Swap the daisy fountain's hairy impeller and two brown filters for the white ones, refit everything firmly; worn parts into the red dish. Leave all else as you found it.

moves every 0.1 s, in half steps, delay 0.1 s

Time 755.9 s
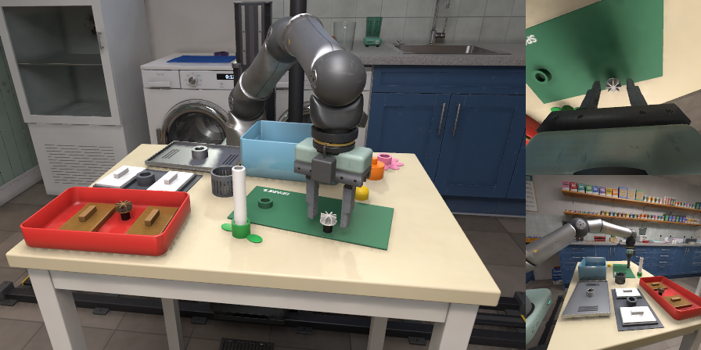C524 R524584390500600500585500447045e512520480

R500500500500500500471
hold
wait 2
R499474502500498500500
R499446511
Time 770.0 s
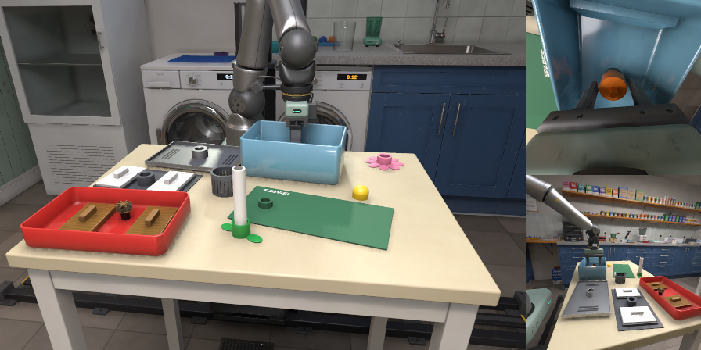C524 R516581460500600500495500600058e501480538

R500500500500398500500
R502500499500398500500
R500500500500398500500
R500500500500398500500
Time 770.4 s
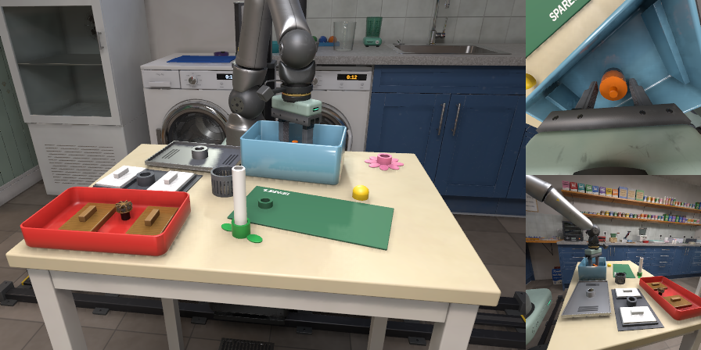C524 R516581459500600500426500567058e500480538

R500500500502398499500
R500500500502398499500
R500500500500398500500
R500500500500396500500
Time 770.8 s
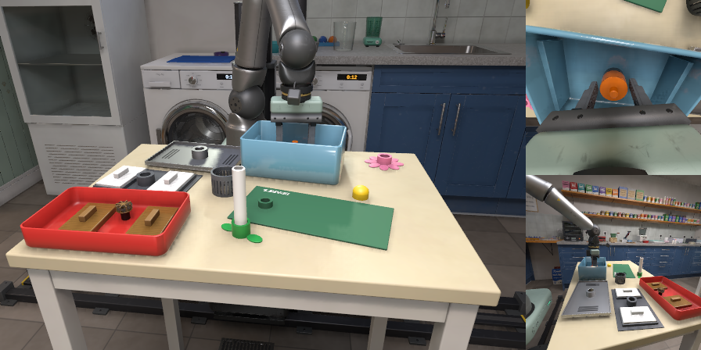C524 R516581459500600500400500495058e498479537

R500500500500398500500
R500500500500398500500
R500500500500398500500
R500500500500398500500
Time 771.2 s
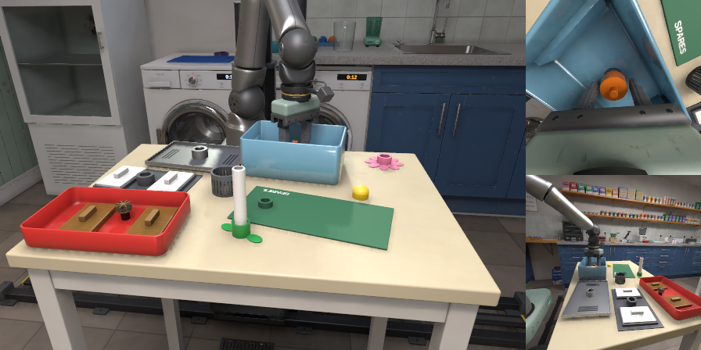C524 R516581459500600500433500426058e497479537

R500500500500398500500
R500500500500398500500e502500501
R500500500500398500500
R501500502500398500500
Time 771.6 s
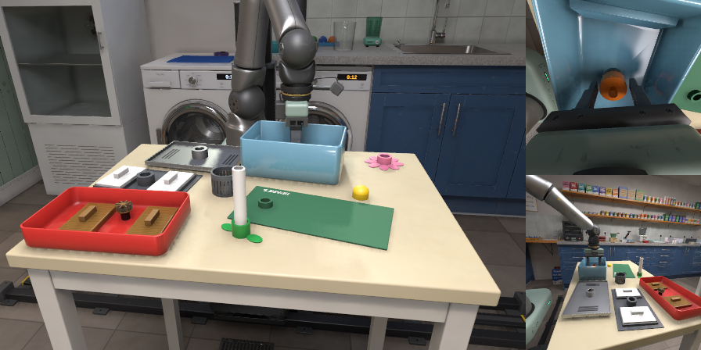C524 R516581459500600500505500400058e496479536

R498500501500398500500
R500500500499398498500
R500500500499398498500
R500500500500420500500
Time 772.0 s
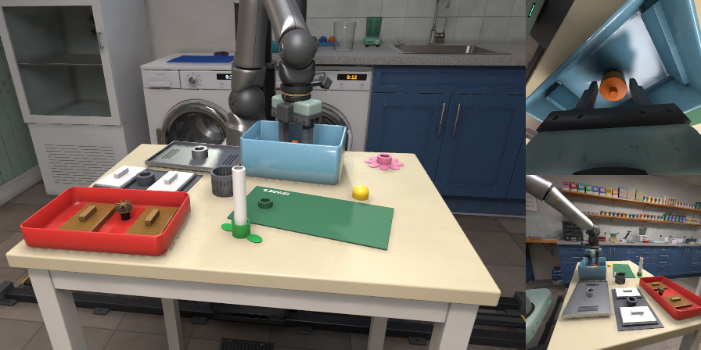C524 R516581460500600500574500433058e495479536

R500500500500462500500
hold
hold
R500500500500500500460
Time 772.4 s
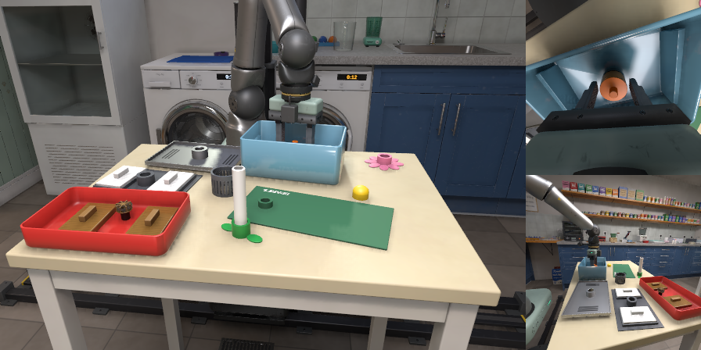C524 R516581460500600500589500455058e495479536

R500500500500500500460
R500500500500500500490
R500500500500500500490
R500500500500524500490
R500500500500566500500
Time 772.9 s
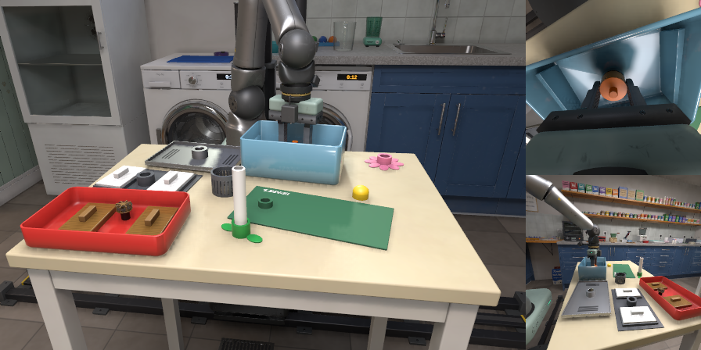C524 R516581460500600500589500455046e495479536

R500500500500594500500
R500500500500600500500
R500500500500602500500
R500500500500602500500e511500501
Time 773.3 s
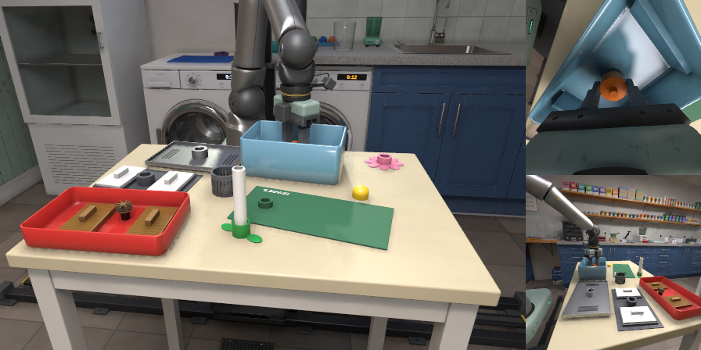C524 R516581459500600500546500411046e495479536

R500500500500602500500
R500500500500602500500
R500500500500602500500
R500500500502602499500
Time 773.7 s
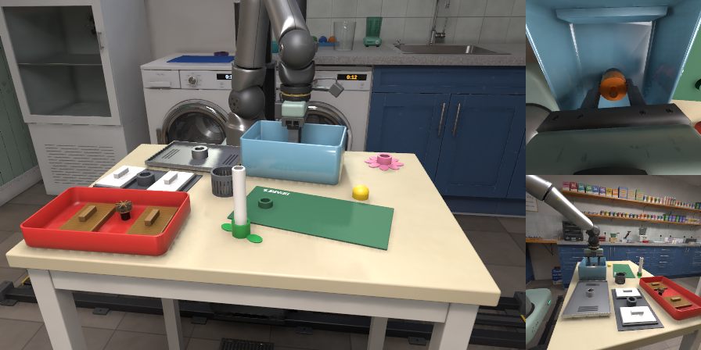C524 R516581459500600500470500405046e497479537

R500500500502604499500
R501500502500602500500
R501500502500602500500
R501500502502604499500
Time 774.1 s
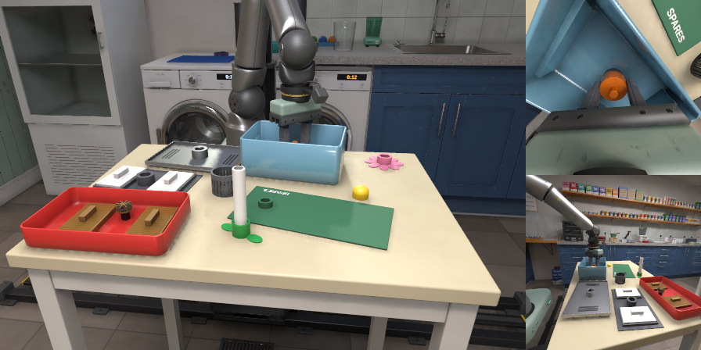C524 R516582459500600499411500454046e497479537

R501500502502602499500e513502503
R501500502500602500500
R501500502502602499500
R501500502502602499500
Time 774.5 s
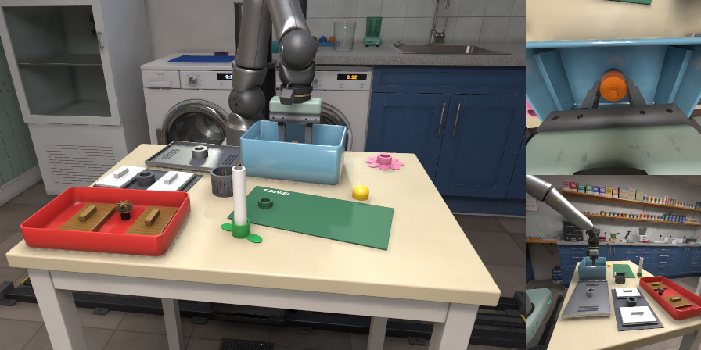C524 R516582459500600499405500530046e499479537

R502500501500602500500
R502500501500602500500
R502500501500602500500
R502500501500602500500e513502503
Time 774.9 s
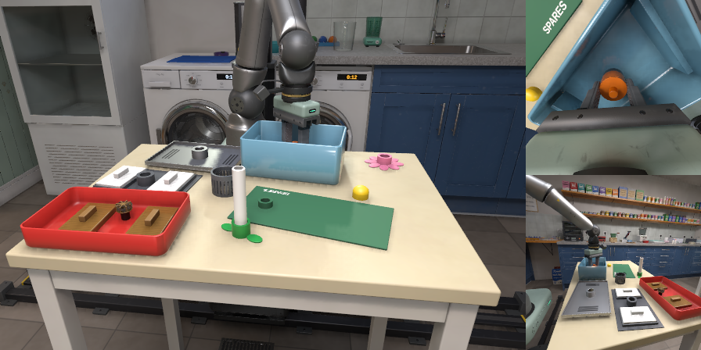C524 R516582459499600500454500589046e501480538

R502500501500602500500
R502500499500602500500
R502500499500580500500
R502500499500538500500
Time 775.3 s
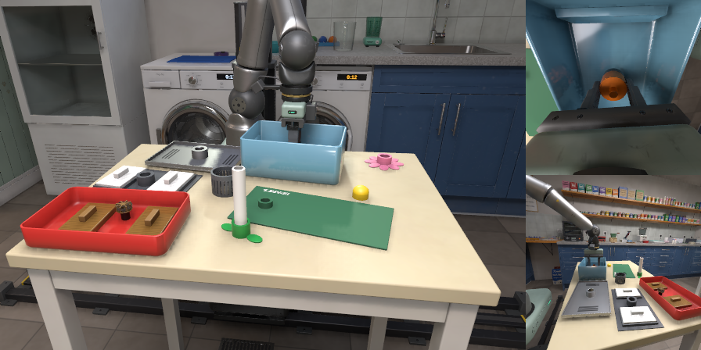C524 R515582459500600500530500595046e503480538

hold
hold
R502500499500498500512
hold
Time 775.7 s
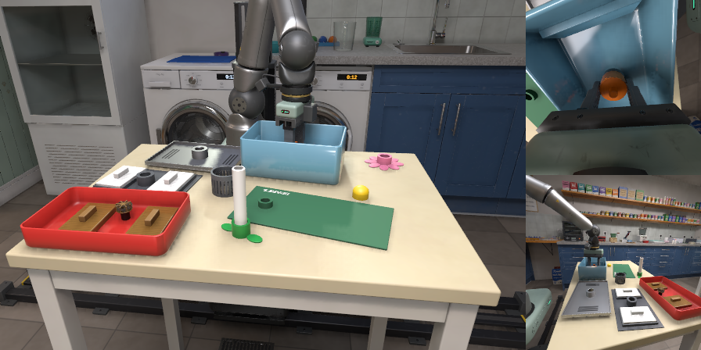C524 R516582460500600500546500589046e504480538

R500500500500492500500
R500500500500456500500
R500500500500418500500
R500500500500402500500
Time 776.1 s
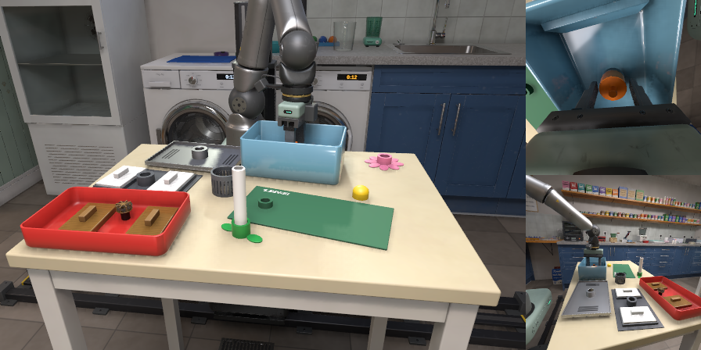C524 R516582460500600500532500595058e503480538

R500500500500398500500
R500500500500398500500
R500500500500398500500
R500500500502398499500e499500498
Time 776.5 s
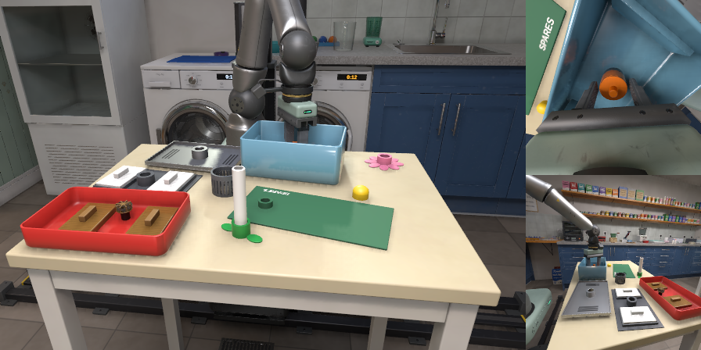C524 R516582459500600500457500590058e500480538

R500500500502398499500
R500500500500398500500
R498500501500398500500
R500500500500398500500
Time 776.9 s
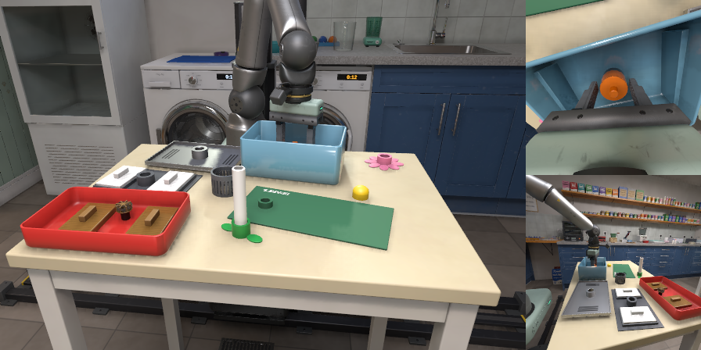C524 R516582459500600500406500534058e499479537

R500500500500398500500
R500500500500398500500
R500500500500398500500
R500500500500398500500
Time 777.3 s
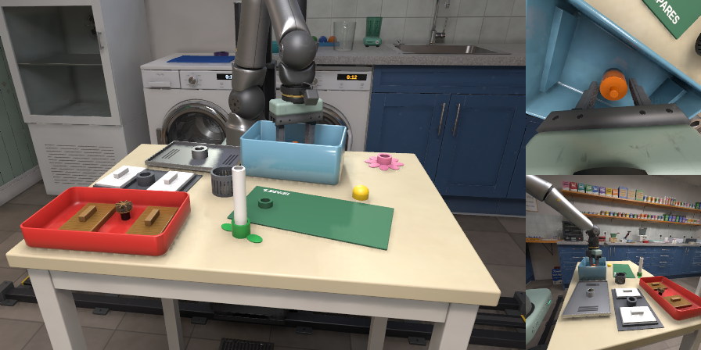C524 R516582460500600500410500457058e498479537

R500500500500396500500
R500500500500396500500
R500500500500398500500
R500500500500398500500
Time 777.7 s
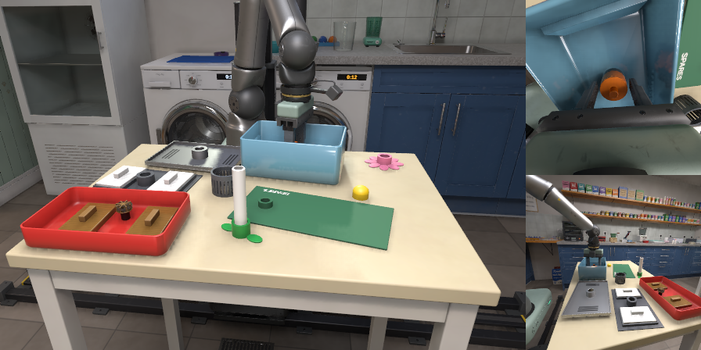C524 R516582460500600500467500406058e496479536

R500500500500398500500e504500501
R500500500500398500500
R502500499500398500500
R498500499500398500500
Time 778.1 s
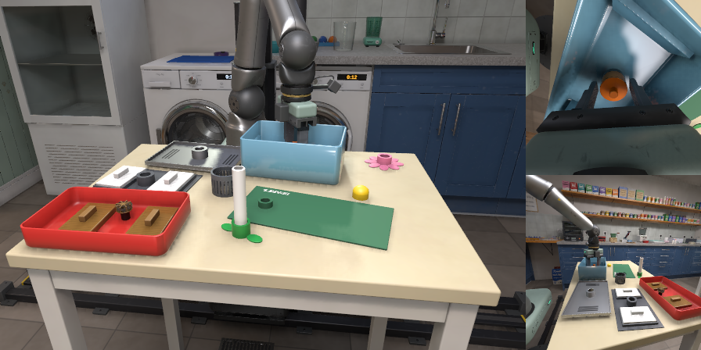C524 R516582460500600500543500410058e496479536

R500500500500406500500
R500500500500442500500
R500500500500480500500
hold
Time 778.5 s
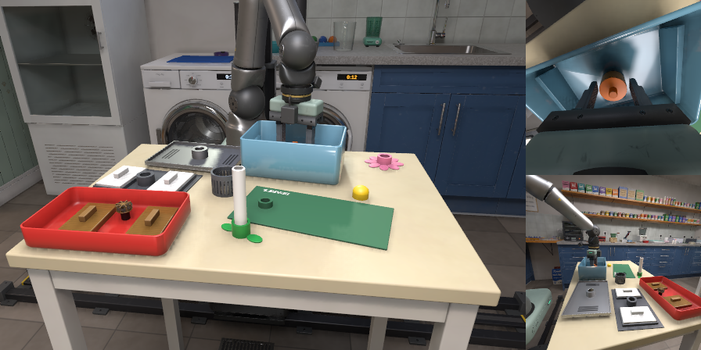C524 R516582459500600500589500453058e495479536

R500500500500500500460
R500500500500500500460
R500500500500500500460
R500500500500500500490
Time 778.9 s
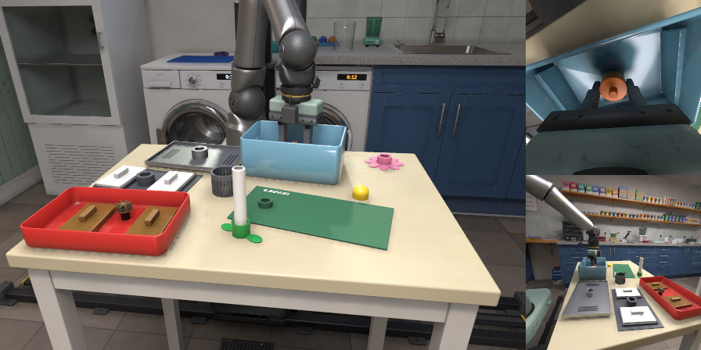C524 R516582460500600500589500455046e495479536

R500500500500508500490
R500500500500544500490
R500500500500582500500
R500500500500598500500
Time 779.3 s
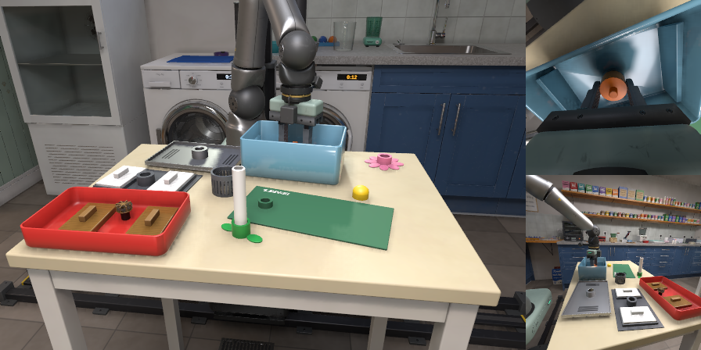C524 R516582460500600500582500442046e495479536

R500500500500600500500
R500500500500600500500
R500500500500602500500
R500500500500602500500
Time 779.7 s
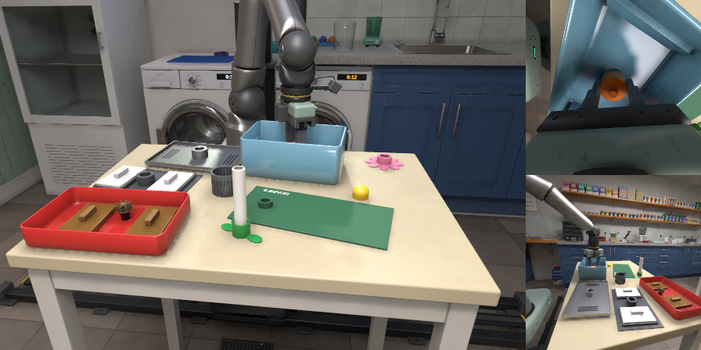C524 R516582459500600500520500402046e496479536

R500500500500600500500e509502504
R500500500500600500500
R500500500500602500500
R500500500500602500500
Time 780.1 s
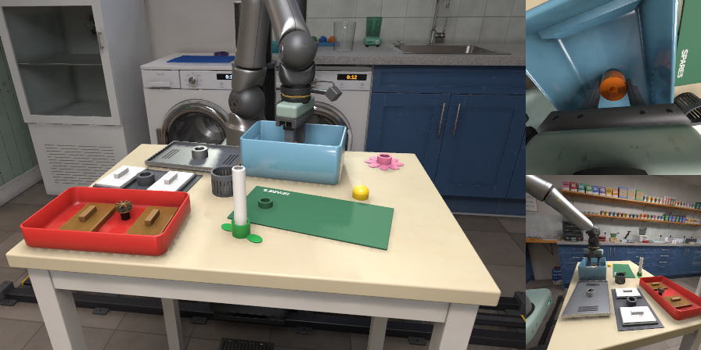C524 R516582459500600500445500416046e497479536

R500500500500602500500
R500500500500602500500
R501500502500600500500
R501500502500600500500
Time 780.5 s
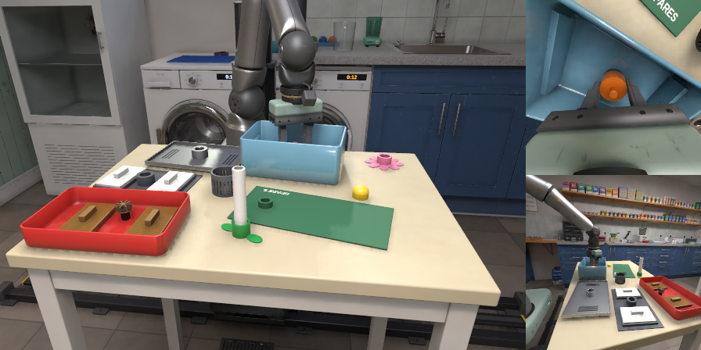C524 R516582459500600500402500479046e498480537

R501500502500598500500e513500503
R501500502500582500500
R501500502500560500500
R501500502500532500500
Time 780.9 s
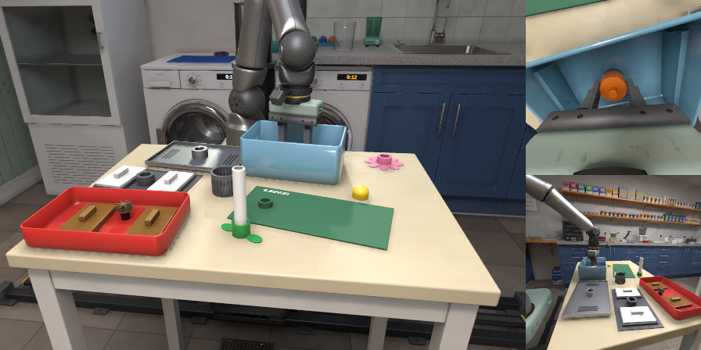C524 R516582459500600500412500548046e500479537

R499500498500514500500
hold
hold
R499500498500508500517
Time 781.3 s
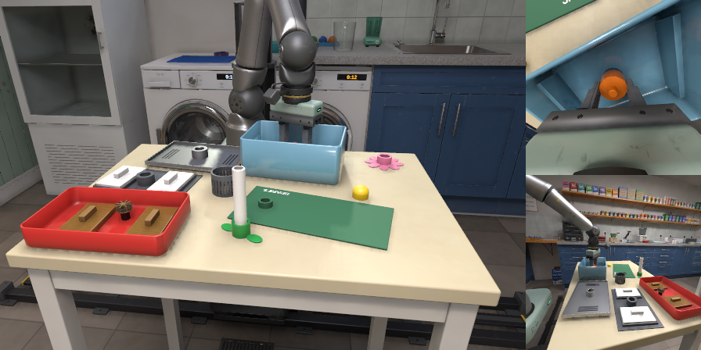C524 R516582460500600500418500558045e500479537

hold
hold
hold
R500486500500500500515
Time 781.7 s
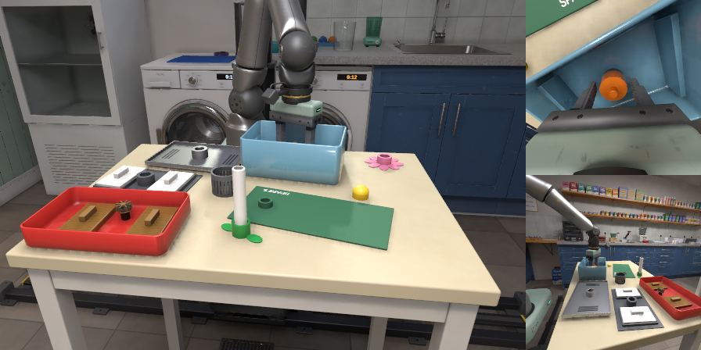C524 R516582459500600500420500560062e500480537

R498464501500494500500
R493438496500490500500
R482418486500486500500
R466418474502484499500
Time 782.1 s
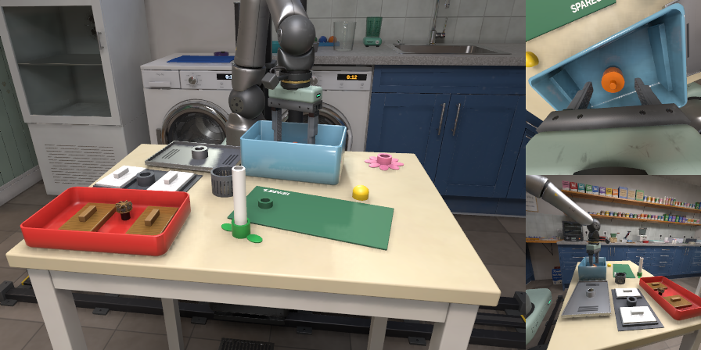C524 R515572459500600499417500555077e497479540

R445436459502484499500
R429464447500484500500
R420494441500484500500
R419512437500484500500
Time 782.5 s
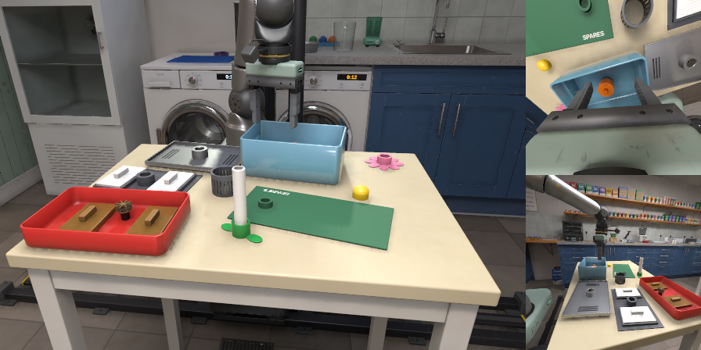C524 R501560449500600500411500545077e495479538

R419518437500484500500
R422526441498484501500
R426538443499484502500
R443546458501488502500
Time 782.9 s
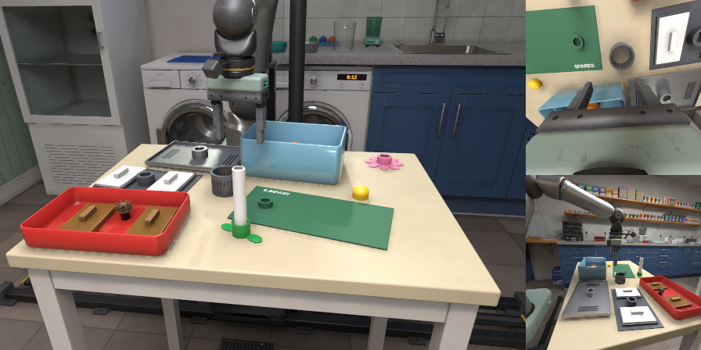C524 R484565435500600500406500533077e500483523

R469550477500492500500e510520460
R490538492
R499518498498498501500
hold
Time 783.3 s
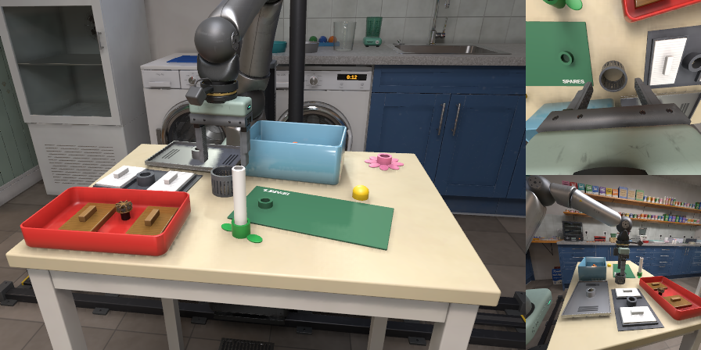C524 R478574431500600500404500528077e502488513

hold
hold
hold
R500516500
R500532500
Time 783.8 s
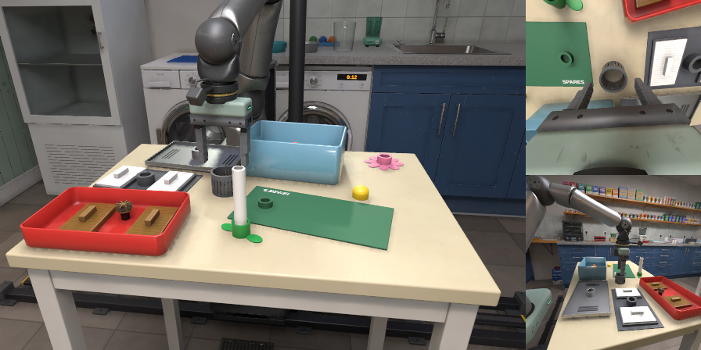C524 R478574431500600500404500528077e502488514

R500536500
R500530500
R499518498
R500506500
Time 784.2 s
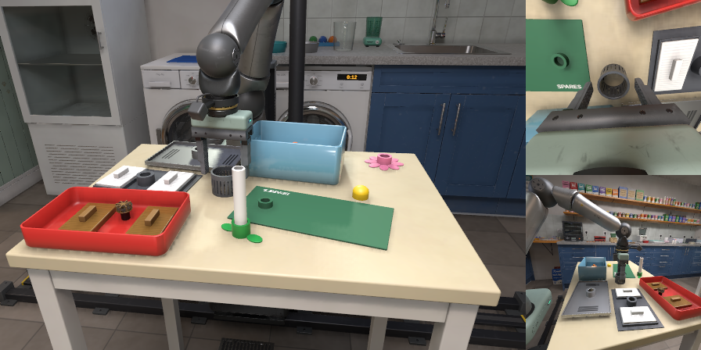C524 R478581431500600500404500528077e503489511

hold
R500500500500500500460
R500500500500500500460
R500500500500500500460
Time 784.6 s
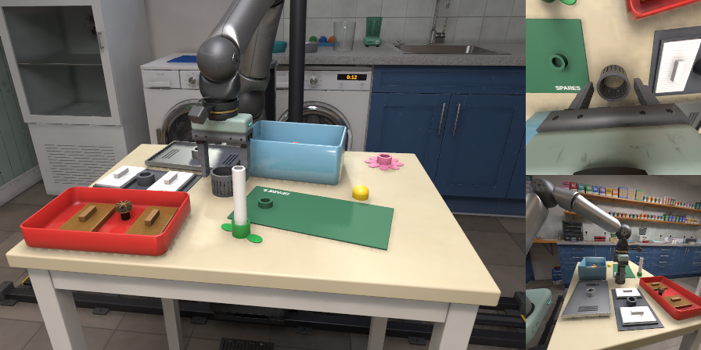C524 R478582431500600500404500528059e503489511

R500500500500500500490
R500500500500500500490
R500500500500500500490
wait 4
R500478500
R500452500
R505426505
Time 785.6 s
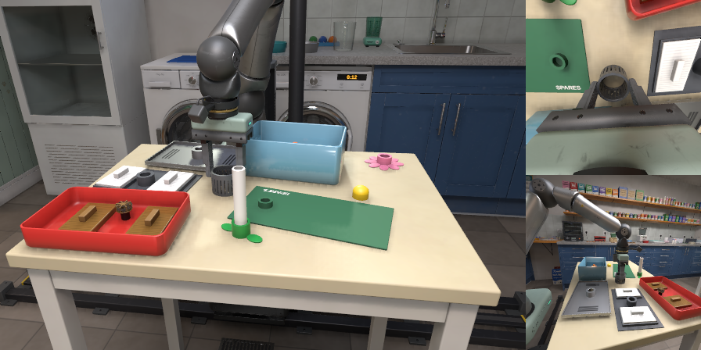C524 R478580431500600500404500528056e502489512

R513412511
R527410522
R541418530
R560438544
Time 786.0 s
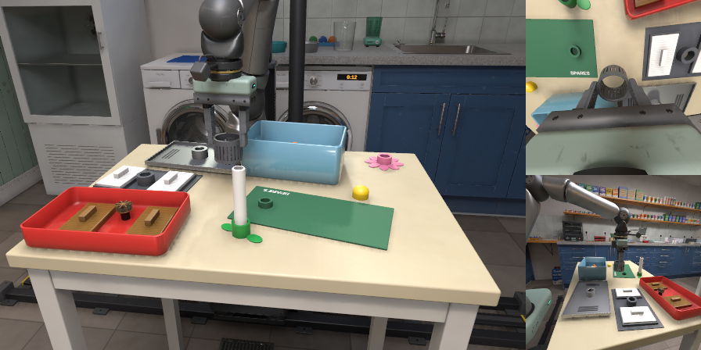C524 R481562433500600500404500528056e500484520

R571460553
R578478557
R581490561
R579502561
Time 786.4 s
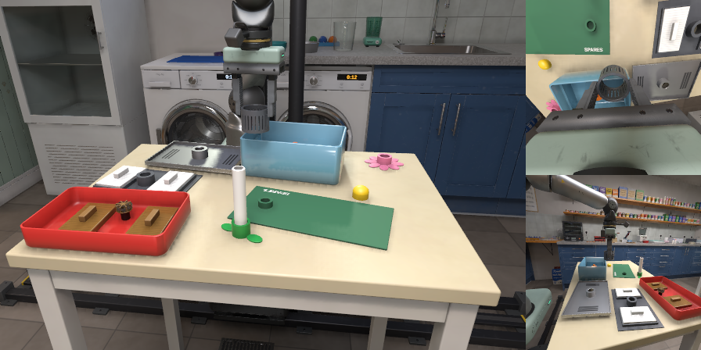C524 R496552444500600499404500528056e496480534

R576516558
R565542549
R547564537
R526566520
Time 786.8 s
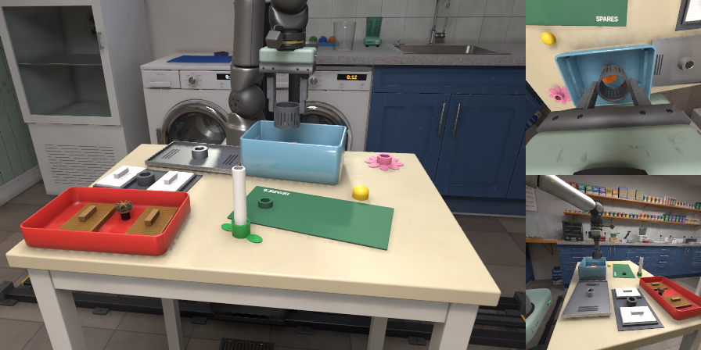C524 R512556457500600500404500528056e491478543

R510554506
R500532500
hold
hold
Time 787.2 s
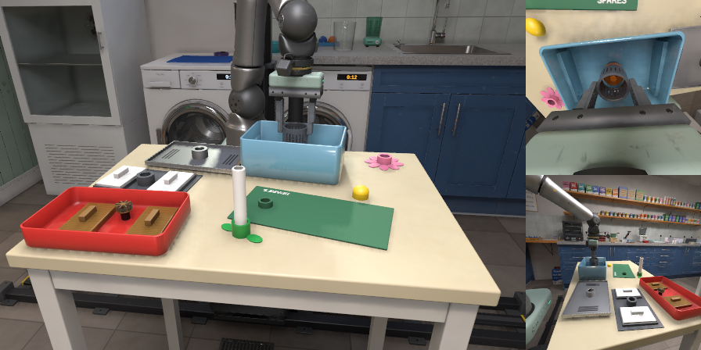C524 R516568459500600500404500528056e493478541

hold
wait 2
R502506499
R502510499
R500514500
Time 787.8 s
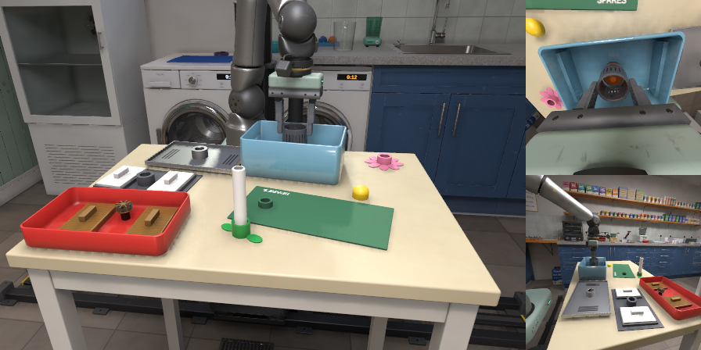C524 R516569459500600500404500528056e493478541

R500516500
R500526500
R500534500
R500534500
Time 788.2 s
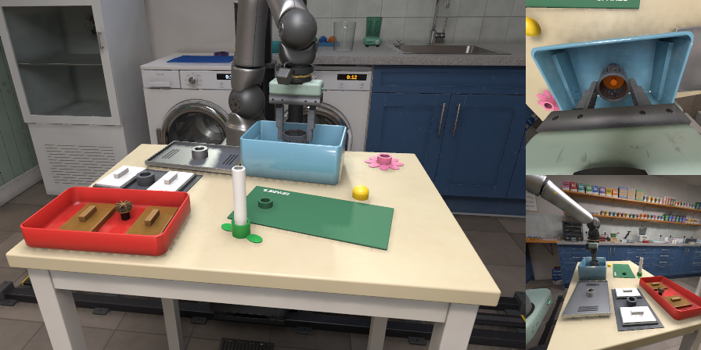C524 R516573459500600500404500528056e495478540

R500528500e519504493
R500524500
R500520500
R498512501
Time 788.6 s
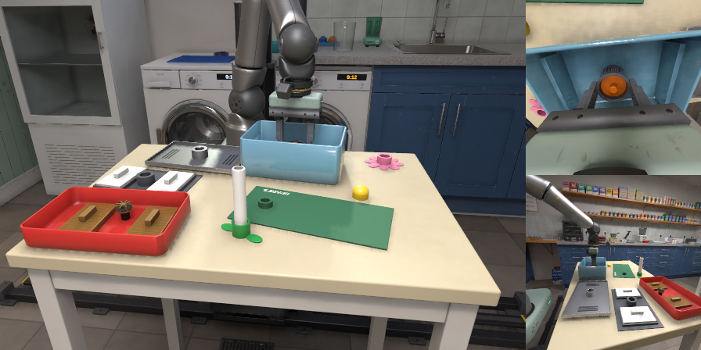C524 R516579459500600500404500528056e498479538

hold
hold
R500500500500500500518
hold
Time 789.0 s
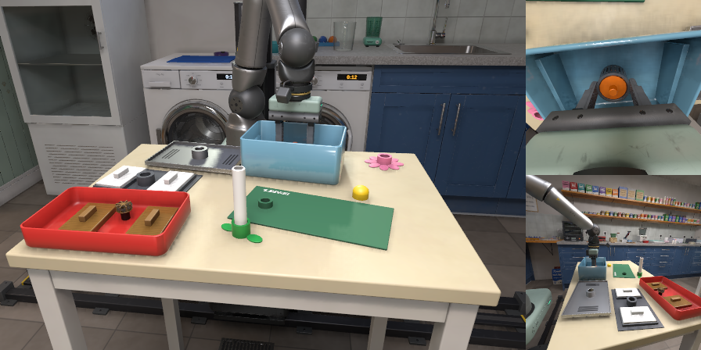C524 R515581459500600500404500528056e499479538

hold
hold
R500496500
R500476500
R499452498
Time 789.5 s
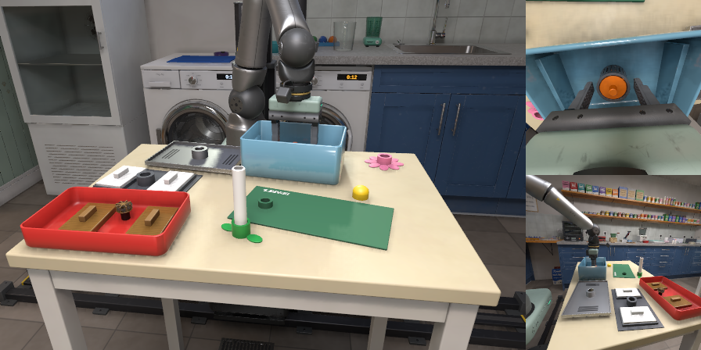C524 R516580459500600500404500528074e499479538

R489438497
R474434495500500500483
R442444487
R416458480
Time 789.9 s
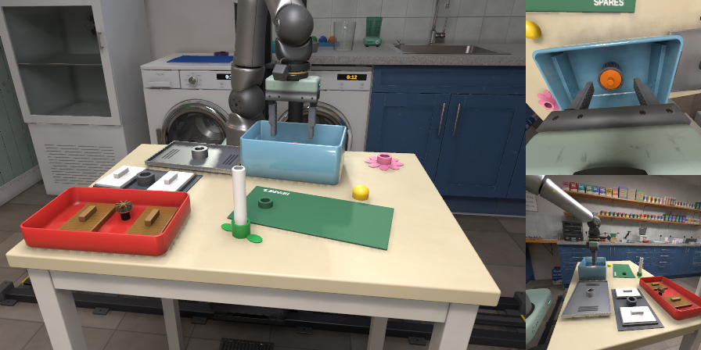C524 R513568459500600500404500528062e493478542

R402468477
R401474477
R398480476
R396486477
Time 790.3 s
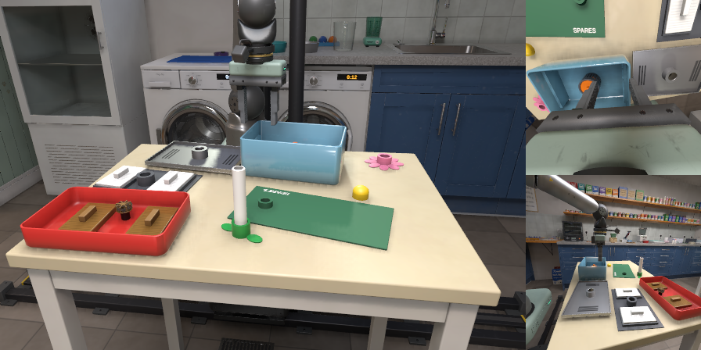C524 R493560454500600500404500528057e489478541

R398498476
R400510476
R400522476e520516443
R402532477
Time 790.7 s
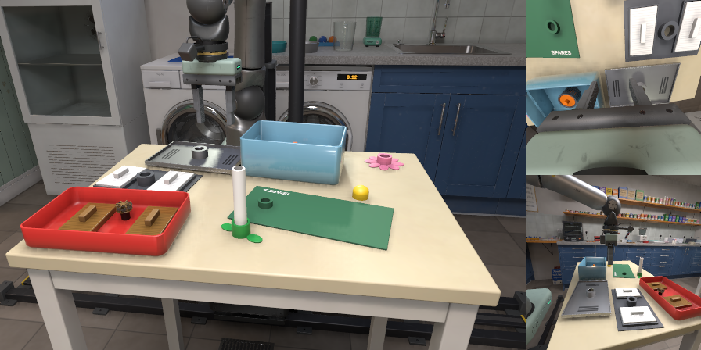C524 R470559449500600500404500528057e491479534

R404540476
R405544478
R409548479
R416552480
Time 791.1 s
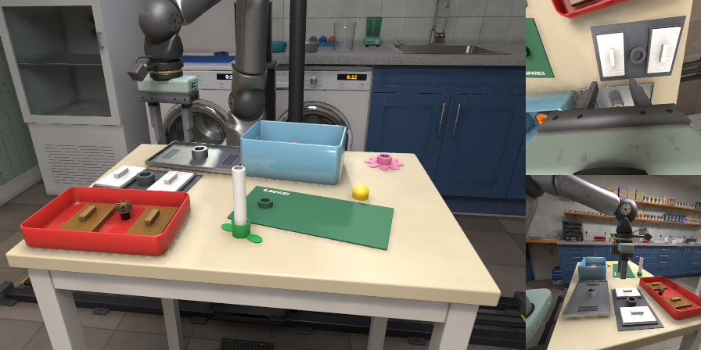C524 R448568444500600500404500528057e493484518

R438554486500498500500
R464546491
R484526496
hold
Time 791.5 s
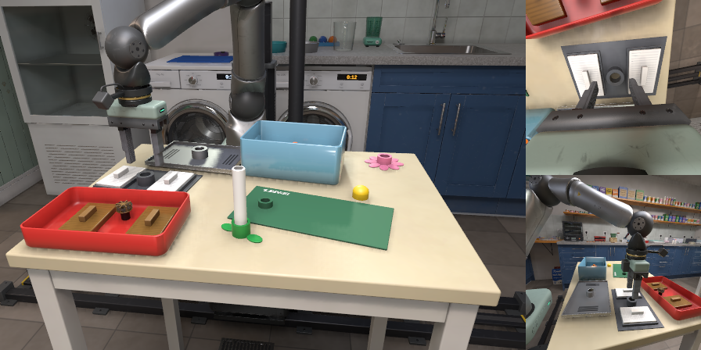C524 R434579440500600500404500527057e488490506

hold
hold
hold
hold
R501514502
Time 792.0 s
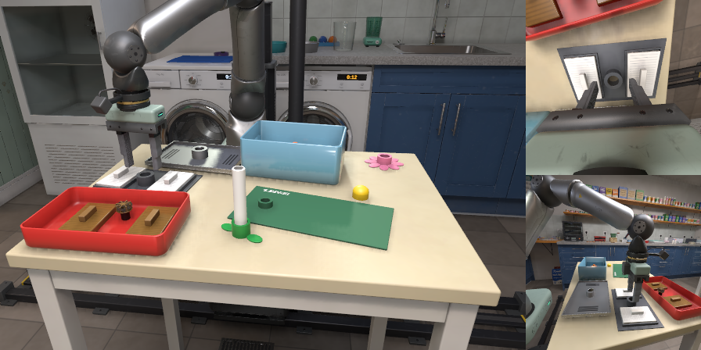C524 R434580440500600500404500527057e488491505

R502526501
R502528499
R500524500
hold
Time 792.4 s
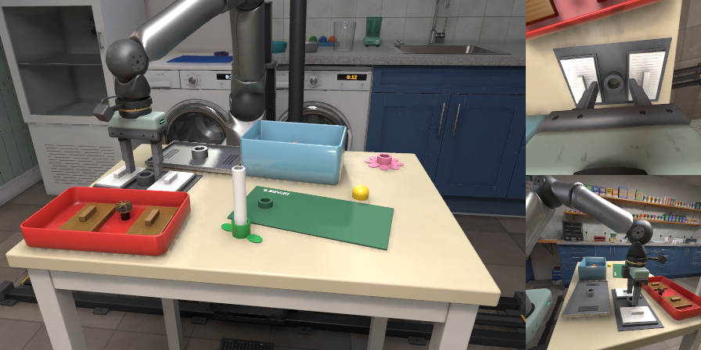C524 R434584440500600500404500527057e488491504

R500504500
R500500500500502500460
R500500500500502500460
R500498500500500500460
